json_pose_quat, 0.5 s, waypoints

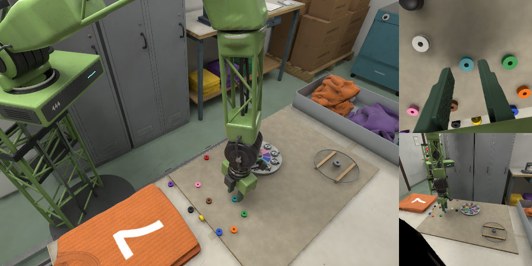R 786 -96 35, 0 0 -100, 76 -65 0, 33. Base. Camera 779 -555 741, -18 71 -68, 97 24 -1
{"arm": {"position": [0.786, -0.096, 0.035], "rotation": [0.001, -0.908, -0.419, 0.000], "gripper": 0.033}, "base": [0.000, 0.000, 0.000]}

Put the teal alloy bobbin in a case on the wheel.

{"arm": {"position": [0.787, -0.097, 0.013]}}
